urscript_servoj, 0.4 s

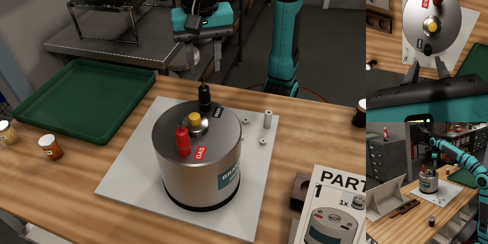R joints -1 5 72 0 102 143, 690 13 315, 0 0 -100, 61 -79 0, 40. Base. Camera 1112 295 652, -54 -47 -70, -57 82 -11
servoj([-0.0211, 0.0916, 1.2575, -0.0027, 1.7858, 2.5023])
rq_move(162)
set_base([0.000, 0.000, 0.0000])

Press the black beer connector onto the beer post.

servoj([-0.0219, -0.0170, 1.3315, -0.0021, 1.8217, 2.5028])
